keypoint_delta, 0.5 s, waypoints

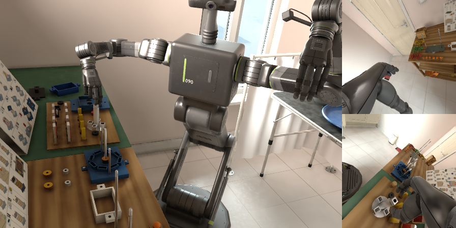R -278 667 1328, 0 100 0, 42 0 -91, 42, tips 15 18 124, 23 75 125, 7 76 125, -10 40 66, -22 39 60. L 388 338 841, 0 100 0, 40 0 91, 96, tips 15 12 123, 21 -106 124, 4 -106 125, -13 -107 122, -28 -104 102. Base. Camera 816, 4 47 88, 100 -8 0

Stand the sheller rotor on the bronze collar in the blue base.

R500538497501501495499501504t500500500i500500500m500499500r500500500l500500500 L500500500 B500500500
